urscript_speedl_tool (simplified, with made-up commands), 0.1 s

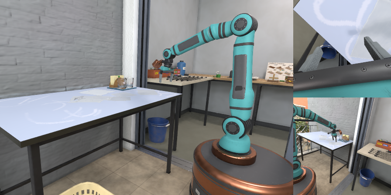R 167 159 1491, -6 98 17, -85 4 -52, 101. Base. Camera 1015, 1 20 98, 100 -4 0

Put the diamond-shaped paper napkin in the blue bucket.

speedl(in_tool([-0.008, 0.241, 0.007, 0.01, 0.10, -0.19]), a=5)
rq_move(22)
set_base([0.000, 0.000, 0.00])
